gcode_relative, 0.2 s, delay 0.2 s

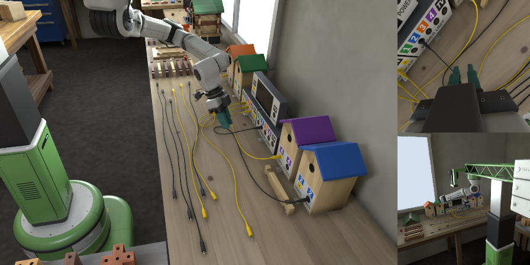R 697 -94 99, 34 -26 -90, -62 -79 0, 20. Base. Camera 422 -940 712, 15 79 -60, 98 -19 0

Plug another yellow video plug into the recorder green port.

G91 G1 X-19.0 Y-43.1 Z0.5 A0.1 B0.0 C-6.8 S20.3
